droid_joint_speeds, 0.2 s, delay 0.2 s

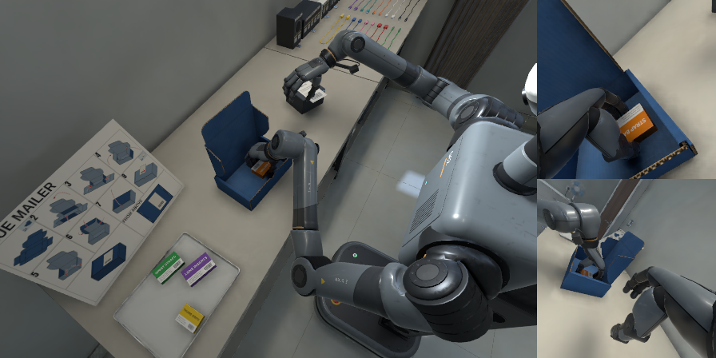R joints 19 60 1 109 98 -65 -30, 582 -260 956, 20 31 -93, 53 76 37, 62, tips 17 8 124, 27 86 125, 6 87 125, -16 86 121. L joints 38 13 -45 96 9 -88 51, 593 -29 820, -1 1 -100, -99 10 1, 47, tips 16 -14 123, 26 -78 125, 6 -78 125, -15 -78 121. Torso joints 562. Base. Camera 270 418 1565, 31 -45 -84, -85 -52 -4

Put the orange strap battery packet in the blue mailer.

[0.00, 0.00, 0.00, 0.00, 0.00, 0.00, 0.00, 0.35, 0.000, 0.000, 0.000, 0.000, 0.000, 0.000, 0.000, 0.000, 0.000, 0.000, 0.000, 0.000, 0.00, 0.00, 0.00, 0.00, 0.00, 0.00, 0.00, 0.49, 0.000, 0.067, 0.005, 0.000, -0.035, 0.001, 0.000, -0.033, 0.005, 0.000, -0.019, 0.001, 0.000, 0.000, 0.000, 0.00]
